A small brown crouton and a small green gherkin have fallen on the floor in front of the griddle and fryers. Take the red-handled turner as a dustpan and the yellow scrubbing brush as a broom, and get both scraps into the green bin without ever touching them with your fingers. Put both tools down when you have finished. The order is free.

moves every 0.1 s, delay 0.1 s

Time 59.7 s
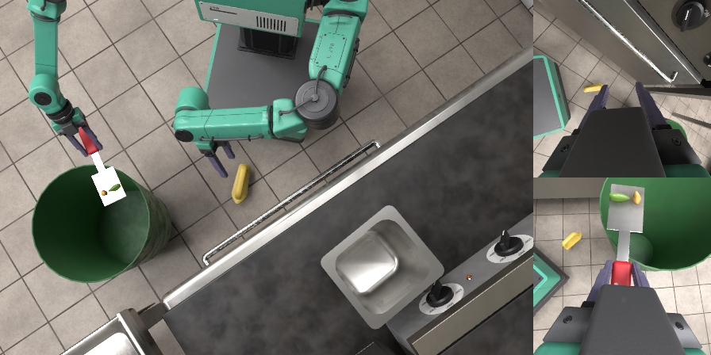C583 R368830311523583450409500459035e383736392 L473795294526584452467461414050e526725314

R480497501501510501500 L510462502489528489500
R485496500501507502500 L514465502488527489500
R489495499502505504500 L518468503487525489500
R495495498504502506500 L519473503487523489500
R500494497506500507500 L518477503488520491500
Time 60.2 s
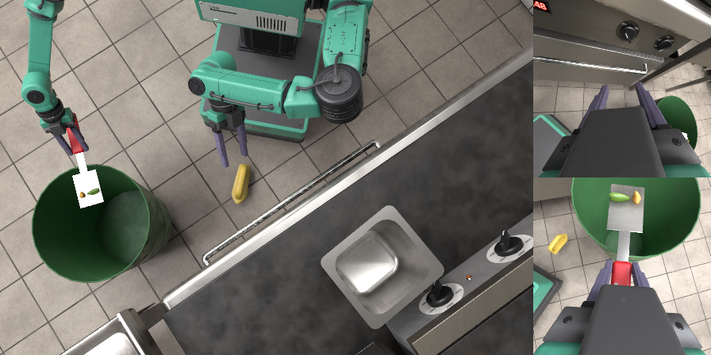C583 R359829311511586450404497473035e382735392 L480776295509566425423457453050e534708314

R503493495507498509500 L517482502489516493500
R504492494508497511500 L515486502490513494500
R505491494510496513500 L512490502493509495500
R504490495512495515500 L510493501495506496500
R502489495513495517500 L507496501497503498500
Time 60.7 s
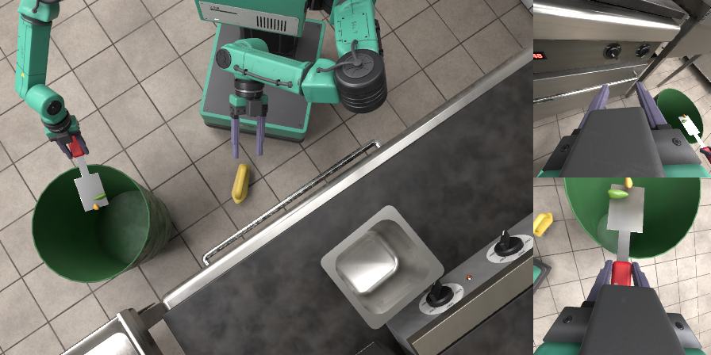C583 R361826308495593464407482467035e382731388 L488768296495551414409462483050e543698317

R501488494514495517500 L504498501498501499500
R500488495514495517500e505492474
R500488497513495516500e506492474 Le501503499
R499489498511496515500
R499490498510497513500 L501500501
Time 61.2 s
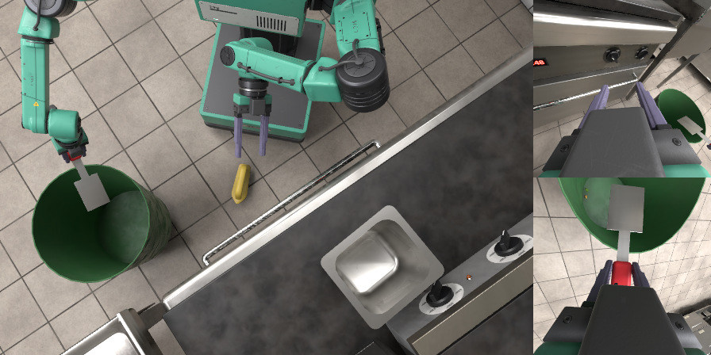C583 R360820305469594485419465452035e384727377 L489768296494549413408463485050e544697317

R499490499508497510500
R499492500506498508500
R500494500504498506500
R501496500503499504500
hold
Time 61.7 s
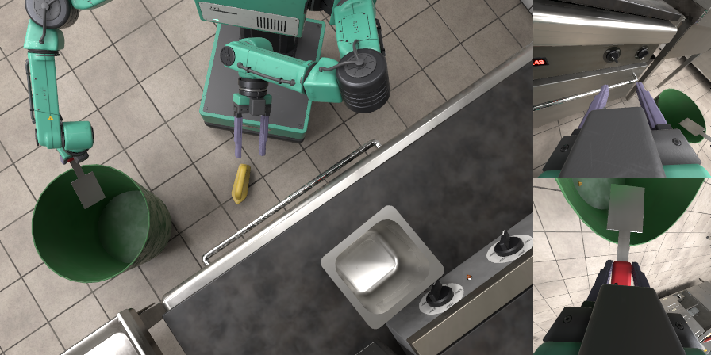C583 R359817304454589494428459444035e386726370 L489768296494549413408463485050e544698317

R501498500
hold
hold
hold
hold
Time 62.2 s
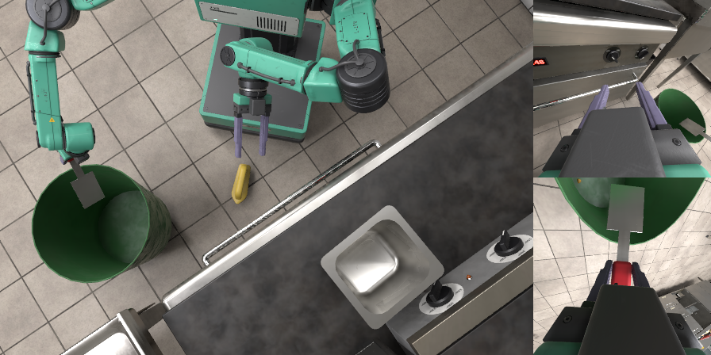C583 R359817304454589495428459444035e386726369 L489768296494549413408463485050e544698317

R501498501
R502498502 L502499501
hold
R501498501
L501500501
hold
R501495501
R501490501
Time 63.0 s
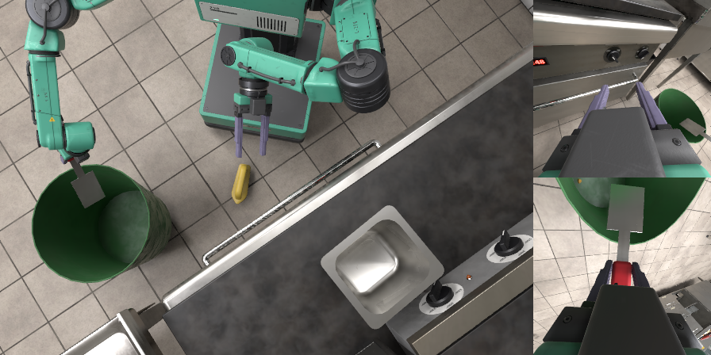C583 R360817304454589495428459444035e386726369 L489768296494549413408463485050e544698317

R501484500500498500500
R502477500501496500500
R505474499501492501500
R508473497501485501500
R513476495500477501500
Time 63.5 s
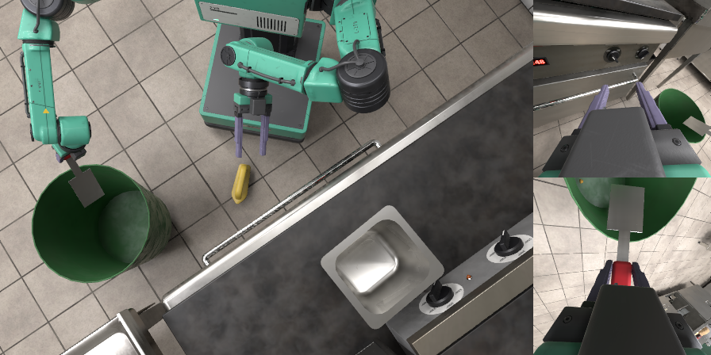C583 R361806304454588491434459437035e384723373 L489768296494549413408463485050e544698317

R517482493500471501500
R521487492500467502500
R524489491499465502500
R526489491498465503500
R529490491498465503500
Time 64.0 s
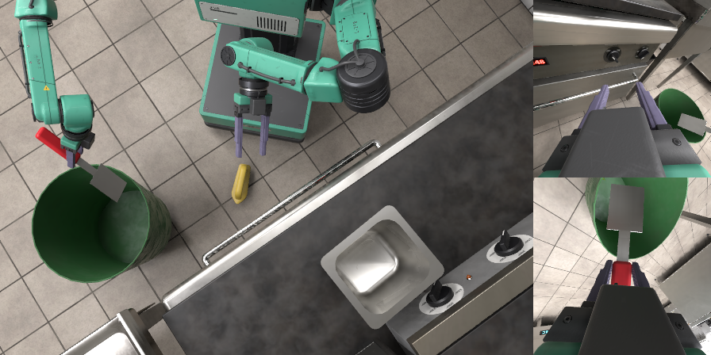C583 R371799299464587466481458411035e382722385 L489768296494549413408463485050e544698317

R532491491497464503500
R535492492497464504500
R537492492496465504500
R539493492496465504500
R541494492495465505500
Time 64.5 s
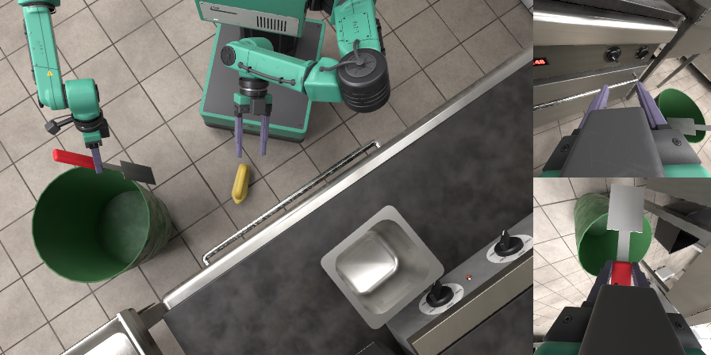C583 R390795294489583445542454422035e381723394 L489768296494549413408463485050e544698317

R543495492495465505500
R546496493495465505500
R547497493495464506500e500498486
R549498493495464506500e500498481
R549499494495465506500e502501477
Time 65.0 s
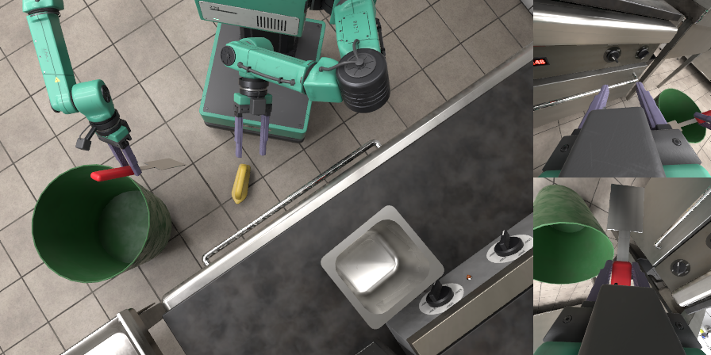C583 R414793290520578441585456470035e381723391 L489768296494549413408463485050e544697317

R549500495495465506500e503502474
R550500495495465506500
R549501495495465506500
R549502496495465506500
R547502496495465506500
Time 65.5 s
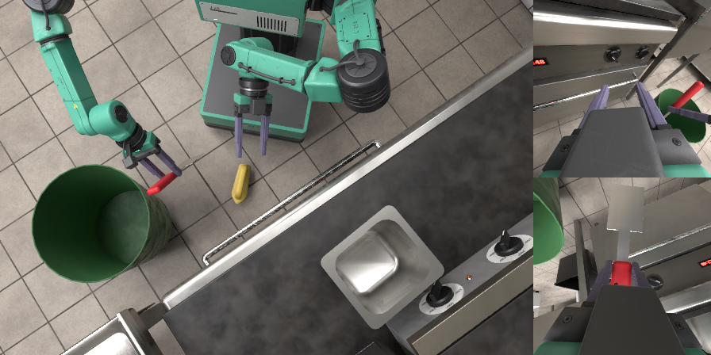C583 R440794287546578457588467533035e383724377 L489768296494549413408463485050e544698317

R545502496494465505500
R543502497494465505500
R541502497493465504500
R538502497492465504500
R535502497491465503500
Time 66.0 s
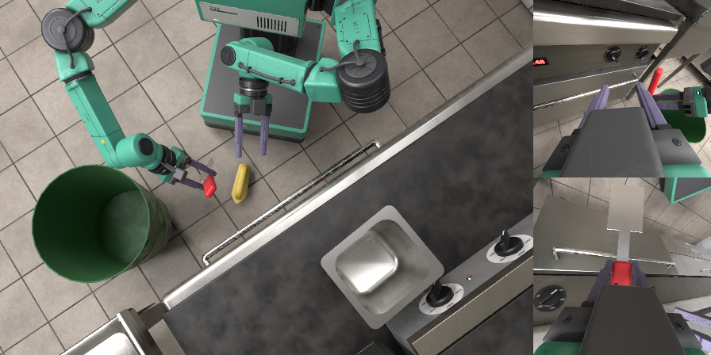C583 R463796284559579484550480584035e393729357 L489768296494549413408463485050e544698317

R532501497491466503500
R529501497491468502500
R524501498491473502500 L500500499
R518500498492479501500 L500502496
R511500499494485501500 L500505491
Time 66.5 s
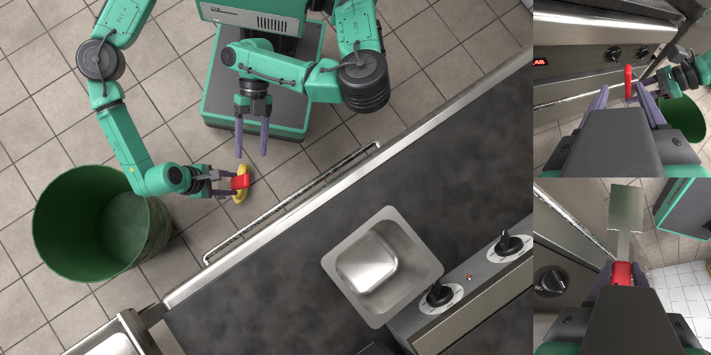C583 R479797282558581506495496600035e410733342 L489768295494549413408463485050e544698317

R505500500497492500500 L499509485
R502499500499497500500 L498512479
L498514476
L499514476
R500499501500500500500 L499513478
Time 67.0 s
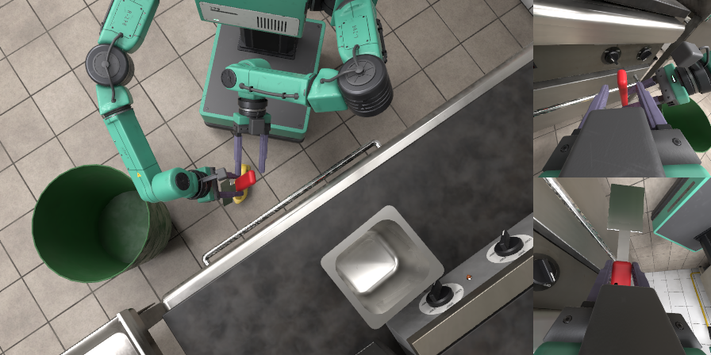C583 R481797281557582509484500599035e415734340 L488775284494549413408463485050e545701316

L499510483500500501500
L499506489
L500503494
hold
L500499501
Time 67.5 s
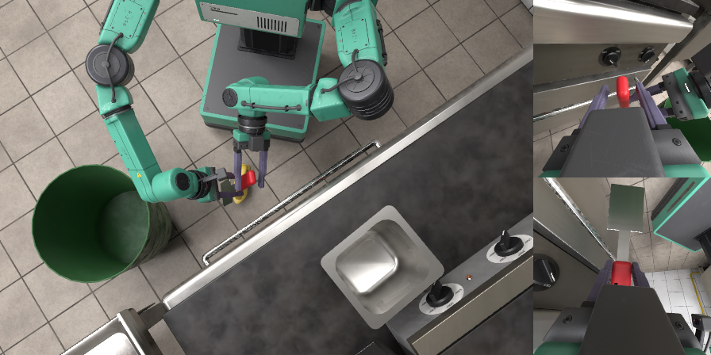C583 R481797281557582509484500599035e415734340 L488779277494549413409462485050e546704315

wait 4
R500499501 L499499501
hold
hold
hold
L500499501500500500460
L500499501500500500460
L500499501500500500460
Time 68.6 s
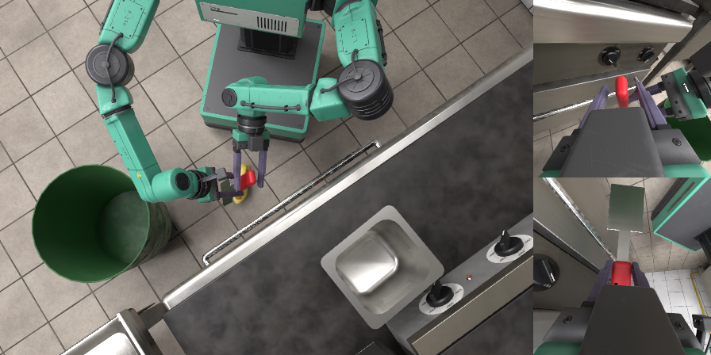C583 R481797281557582509484500599035e415734340 L488779277494549413409462485050e546704315

L500499501500500500460
L501499501500500500482
R500499501
hold
hold
R499499501500500500530 L500499501
hold
R500499501
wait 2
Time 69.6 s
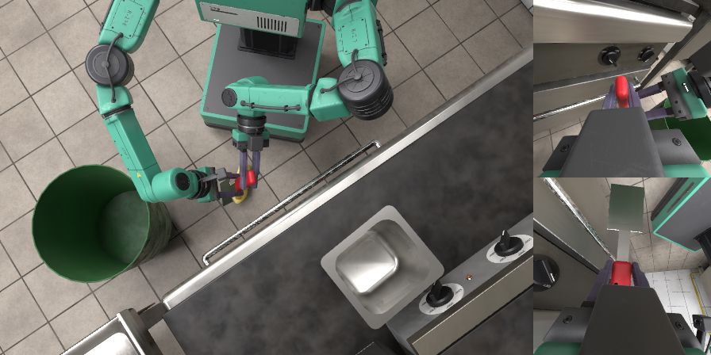C583 R481797282557582509484500599035e415734340 L488779277494549413409462485017e546704315

hold
hold
hold
R498497501
R495492500
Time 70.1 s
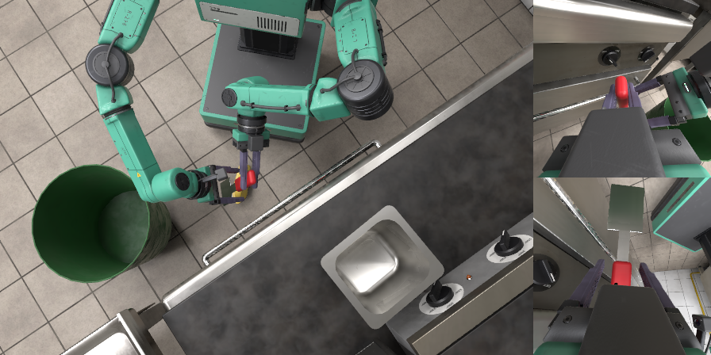C583 R481797282557582509484500599065e415734340 L488779277494549413409462485017e546704315

R490484499e495489501
R484475498
R477469498 L500494502500501501500
R472466498 L500486504501501502500
R466469498 L501474508503501503500
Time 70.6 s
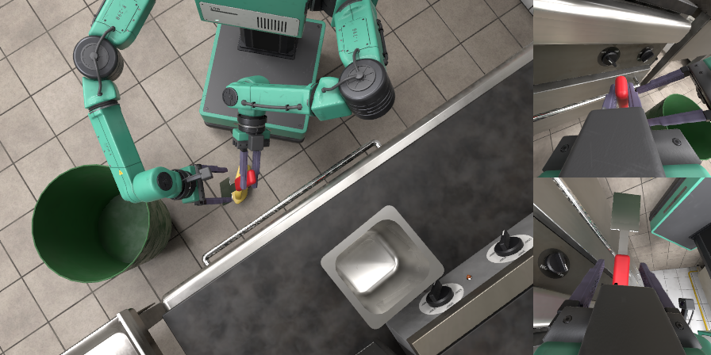C583 R472786280557582509484500599065e411728341 L488778278493550414409462486017e546703316

R461476499 L502461511504501505500
R457485501 L504448513505501506500
R453493502 L506438513505501507500
R451498502 L509433512505501508500
R450499502500499500500 L512432509504501509500
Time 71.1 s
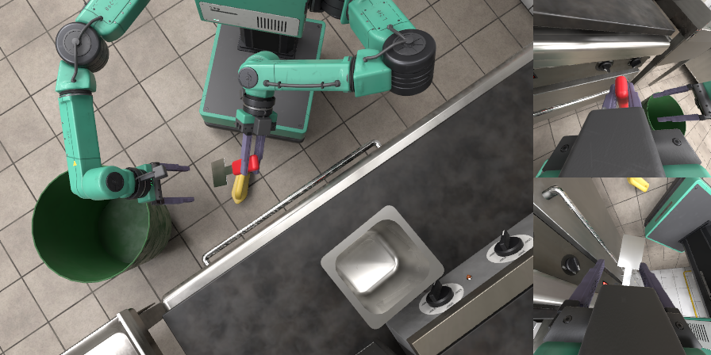C583 R449777280557582509484500599065e404724346 L490752284485556419413454484017e562692324

R451500502 L516432506503500509500
R452500503 L520432503502499508500
R458500503 L523433499501499508500e528504525
R467499502 L527434496500498508500e523505522
R478499501 L532436492499497508500e518507518
